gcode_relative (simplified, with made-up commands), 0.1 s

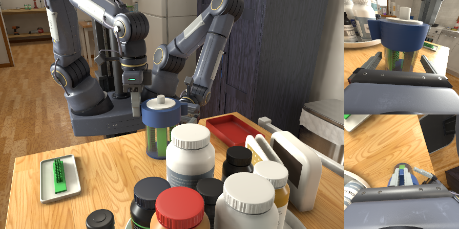R 466 -62 132, 0 -1 -100, -92 38 0, 11. L 473 21 68, 60 -79 -13, -79 -61 0, 110. Base. Camera 1164 -244 443, -84 35 -41, 39 92 -2

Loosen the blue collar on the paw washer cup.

T1 G91 G1 X-6.5 Y4.5 Z0.0 A-0.2 B-0.1 C-6.9 S0.2
T2 G91 G1 X5.5 Y-7.3 Z-1.0
